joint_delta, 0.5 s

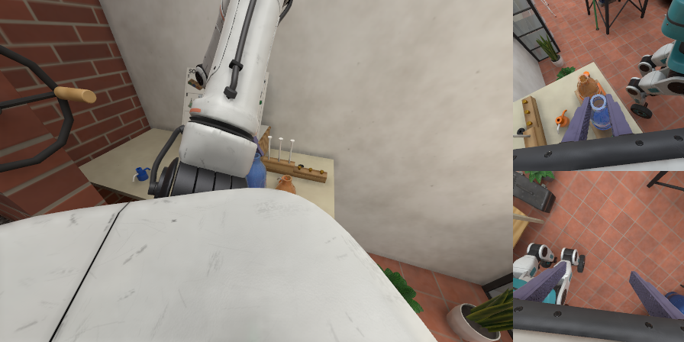R joints 18 109 14 128 -55 102 -138, 264 -352 298, 0 0 -100, 0 -100 0, 128. L joints 154 30 86 104 44 93 8, 164 515 244, 40 -50 -77, -79 -61 -2, 30. Torso joints 311. Base. Head 79 38. Camera 86 84 532, 15 77 -62, 98 -19 0

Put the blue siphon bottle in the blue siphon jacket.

R501498498501498500500500 L450566544515547440447487 B500500500
